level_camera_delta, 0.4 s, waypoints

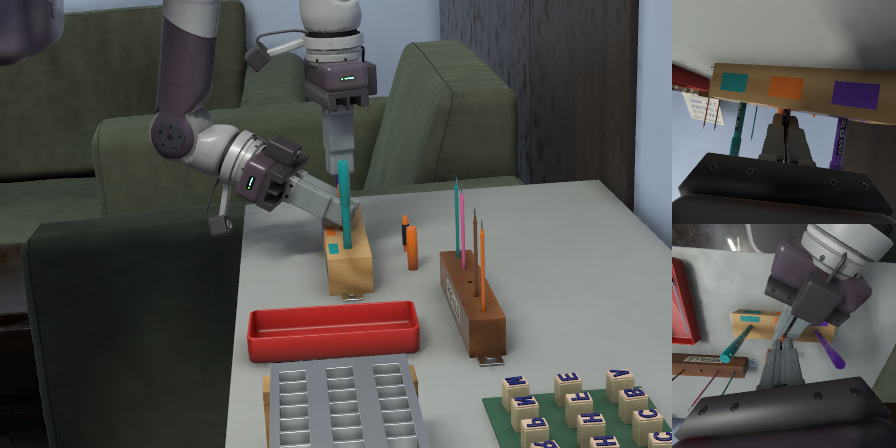R -15 338 1278, 0 100 0, -30 0 95, 3. L -13 398 1277, 86 43 -26, 29 0 96, 9. Base. Camera 466, -2 31 95, 100 6 0

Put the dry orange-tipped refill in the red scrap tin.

R501477500500500500497 L500500500500500500491 B500500500
